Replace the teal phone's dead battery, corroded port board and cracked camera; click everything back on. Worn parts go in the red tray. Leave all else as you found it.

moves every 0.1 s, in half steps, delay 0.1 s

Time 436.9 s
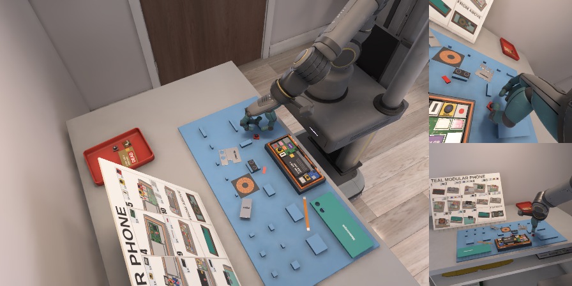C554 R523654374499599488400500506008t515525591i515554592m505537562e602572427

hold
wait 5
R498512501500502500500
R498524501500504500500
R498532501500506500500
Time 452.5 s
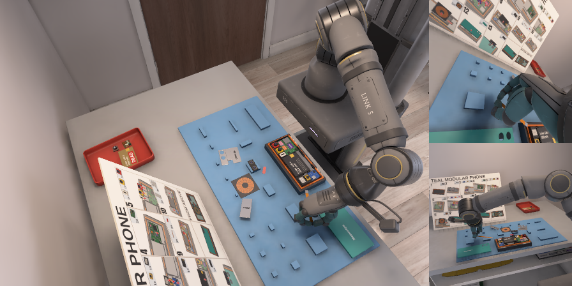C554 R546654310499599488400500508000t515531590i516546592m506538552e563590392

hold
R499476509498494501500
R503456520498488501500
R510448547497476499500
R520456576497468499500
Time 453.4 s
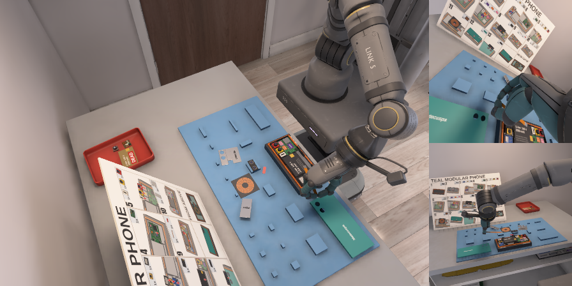C554 R551645326503599486402501481000t515531590i516546592m506538552e574573418

R521522592500464500500
R515530573499470498500
R507536546499480498500
R504536524499488498500
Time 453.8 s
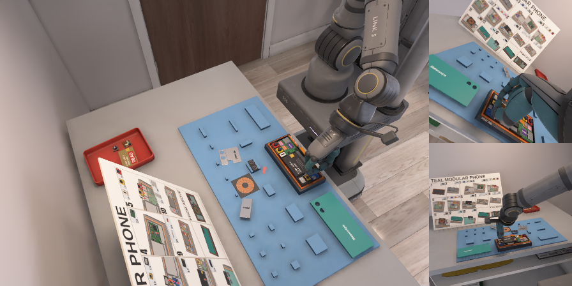C554 R554649341506599487408500461000t515531590i516546592m506538552e592570430

R501528508
hold
hold
hold
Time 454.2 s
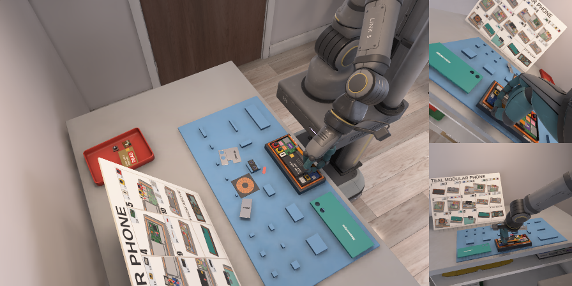C554 R555653343507599487409501458000t515531590i516546592m506538552e591570430

hold
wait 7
R498504501501498502500
R496508501
R496510501
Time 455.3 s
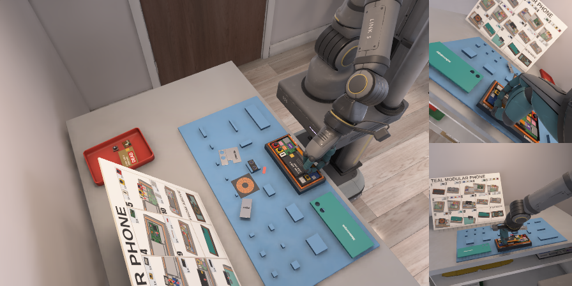C554 R555654343506599487409500458000t515531590i516546592m506538552e591570429

R496508501
R498508501503500501500
hold
R499504498503500501500
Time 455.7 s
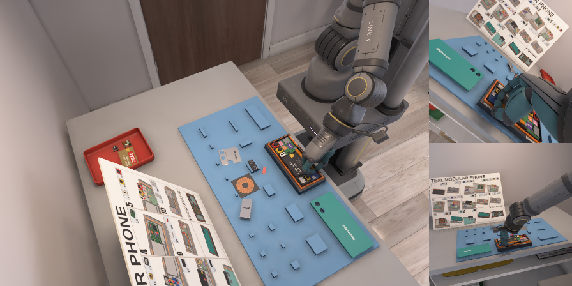C554 R554656343506599488409500458000t515531590i516546592m506538552e589570428

R498502501503500501500
R498500501
hold
hold
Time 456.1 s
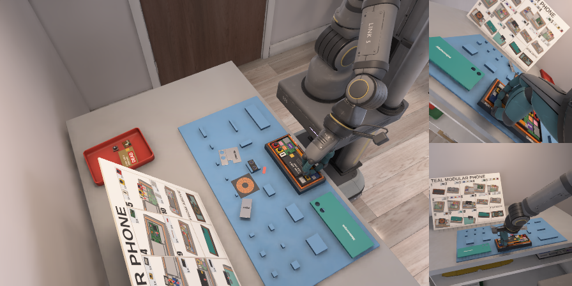C554 R554656343505599489409500458000t515531590i516546592m506538552e589570428

Rt501504498i501496498
R498498501t500501499i500499499
R498494501t500499500i500501500
R499490503t500498500i500502500
R498482511t500497500i500503500
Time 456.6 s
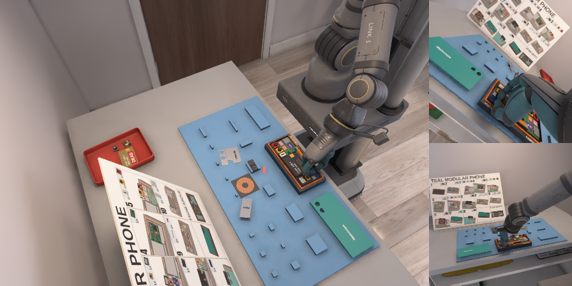C554 R554655343505599489409500458000t515530590i516546592m506538552e589570428

R495476523500498500500t500498500i499504500m500499504
R495480540m500498506
R494492551m500498506
R493508547500498500500m500500505
